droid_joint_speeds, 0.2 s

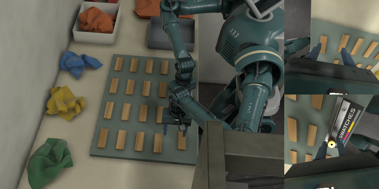R joints 86 -3 -105 102 -97 77 168, 295 86 96, 0 -2 -100, -88 -47 1, 32. L joints 72 75 -87 131 77 -82 -37, 325 288 124, 0 0 -100, 100 -7 0, 64. Torso joints 430. Base. Camera 439 1240 1334, 1 -69 -72, -100 -4 2

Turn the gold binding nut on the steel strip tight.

[0.03, 0.00, -0.03, 0.00, 0.01, -0.08, -1.25, 0.65, 0.00, 0.00, 0.00, 0.00, 0.00, 0.00, 0.00, 0.42, 0.000, 0.000, 0.000, 0.00]
